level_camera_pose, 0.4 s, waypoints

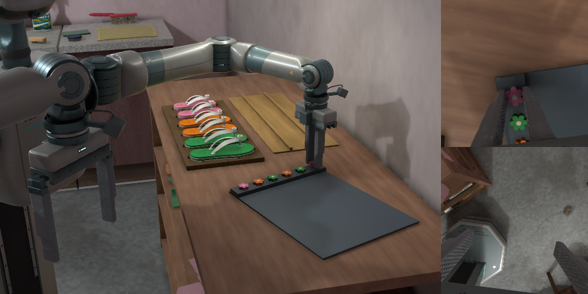R -242 503 866, 0 100 0, -49 0 -87, 128. L 247 715 1602, 0 100 0, 51 0 -86, 26. Base. Camera 753, -1 38 92, 100 3 0
R440626467500600500451500413128 L562679650500600500551500414026 B500500500

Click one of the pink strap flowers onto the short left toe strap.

R439626466500600500451500413128 L557660660500600500556500417001
